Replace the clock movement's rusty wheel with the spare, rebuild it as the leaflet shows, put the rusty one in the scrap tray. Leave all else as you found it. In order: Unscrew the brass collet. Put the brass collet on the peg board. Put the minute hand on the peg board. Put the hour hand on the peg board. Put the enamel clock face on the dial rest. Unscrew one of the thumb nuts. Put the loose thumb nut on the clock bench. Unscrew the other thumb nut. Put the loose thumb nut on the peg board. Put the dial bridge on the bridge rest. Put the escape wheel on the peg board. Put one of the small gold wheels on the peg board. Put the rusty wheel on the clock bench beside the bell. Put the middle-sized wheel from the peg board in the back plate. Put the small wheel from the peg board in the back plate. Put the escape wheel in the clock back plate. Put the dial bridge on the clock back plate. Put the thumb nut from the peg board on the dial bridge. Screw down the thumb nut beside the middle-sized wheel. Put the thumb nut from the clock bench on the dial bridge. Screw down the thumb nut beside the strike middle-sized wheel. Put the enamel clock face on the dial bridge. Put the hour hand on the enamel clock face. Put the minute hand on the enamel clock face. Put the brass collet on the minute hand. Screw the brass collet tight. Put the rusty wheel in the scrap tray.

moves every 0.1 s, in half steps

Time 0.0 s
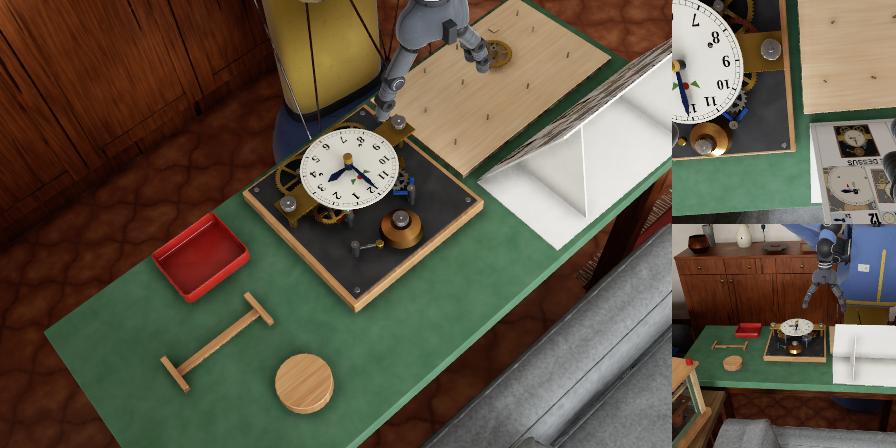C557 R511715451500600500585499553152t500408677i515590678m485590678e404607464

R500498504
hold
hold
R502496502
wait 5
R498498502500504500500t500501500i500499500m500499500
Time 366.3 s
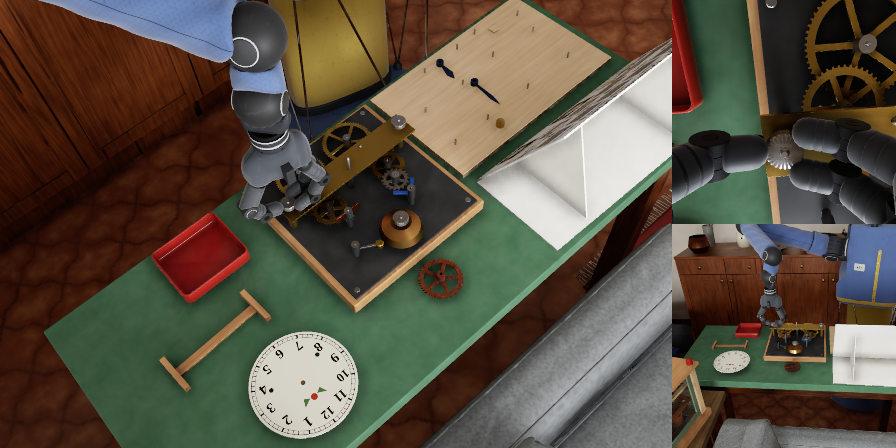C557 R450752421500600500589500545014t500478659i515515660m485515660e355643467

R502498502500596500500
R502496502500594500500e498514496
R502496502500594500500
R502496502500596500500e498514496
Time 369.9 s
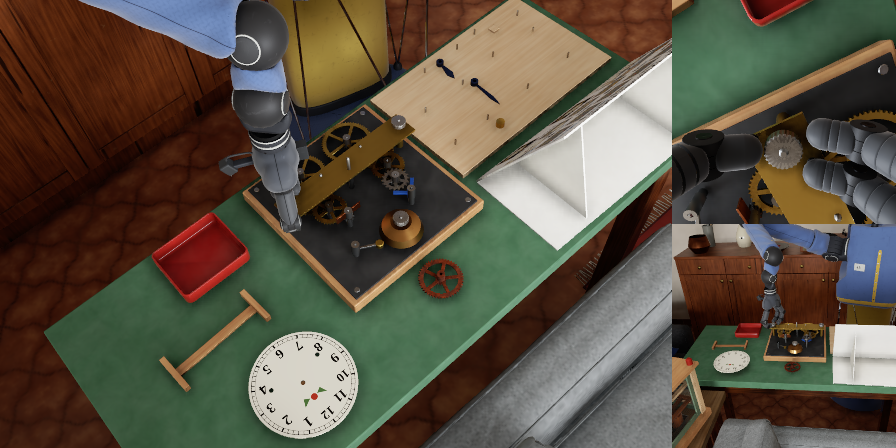C557 R450752422500600500472500596028t500474659i515524660m485525661e358635469

R500496502500406500500
R502496502500406500500e504488504
R502498502500406498500
R500496502500406498500e504488504
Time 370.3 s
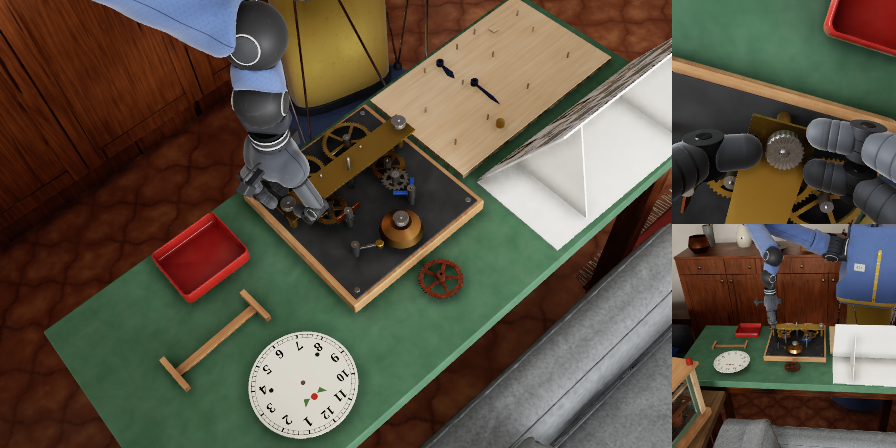C557 R450752421500600501415500553028t500474659i515524660m485525661e359631470

R500496502500406500500
R502496504498406500500
R502498502498406500500e508486504
R500496502500406500500
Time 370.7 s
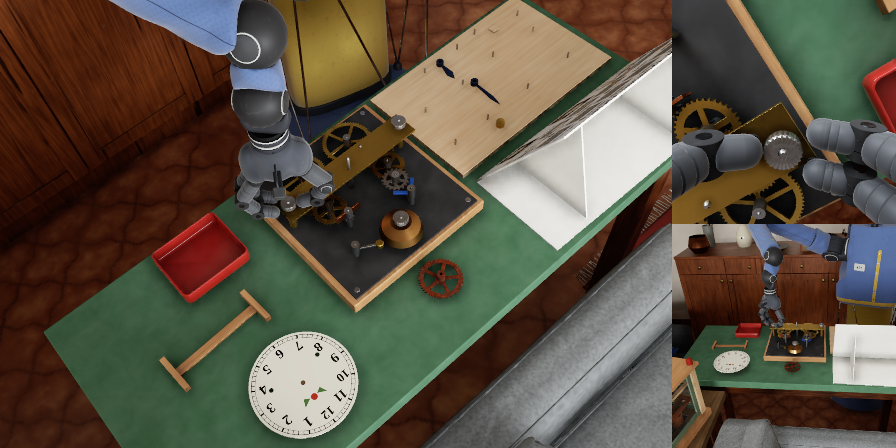C557 R450752421500600500401500483028t500474659i515524660m485525661e361627472

R502496502500406500500
R500498504500418500500e508488504
R500496504500454500500
R502494502500486500500
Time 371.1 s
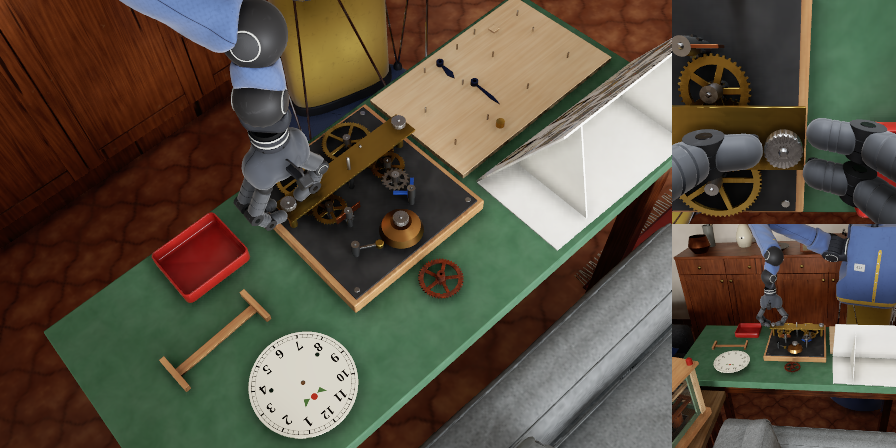C557 R450752422500600500420500440028t500474659i515524660m485525661e363624473

hold
hold
R500498502500504500500t500505500i500495500m500494500e492516494
Re488522491
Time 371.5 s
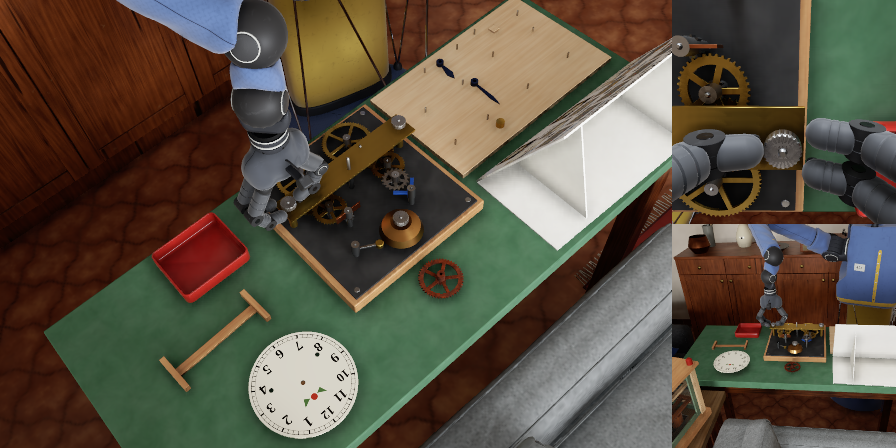C557 R450752421500600500420500440027t500475659i515524660m485524661e362625473

R502498504500504500500i500495500
R502496502500506500500t500499499i500495500m500494499
R500498502500506500500i500495500m500494500
R500498502500506500500i500495500
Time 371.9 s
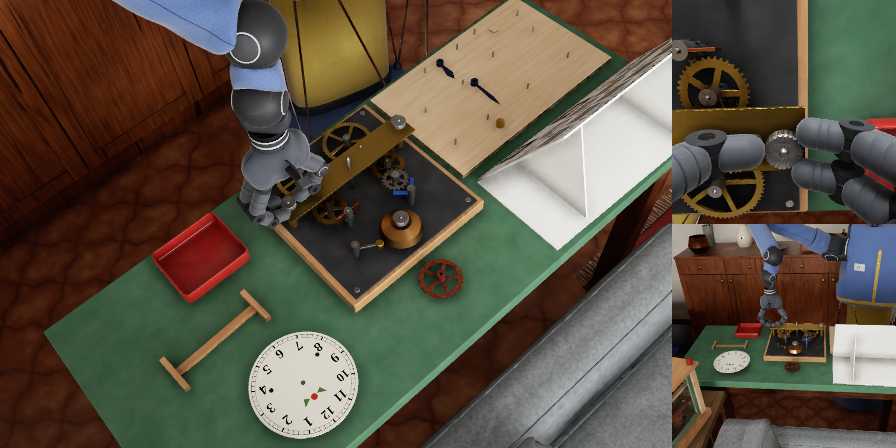C557 R450752422500600500417500444018t500475659i515516660m485516660e361626472

R500496502500506500500i500495500m500499500
R502496502500512500500t500502499i500499499m500499499
R502498504500544500500t500505498i500499498m500498498
R502498504498576500500t500506498i500499498m500496498
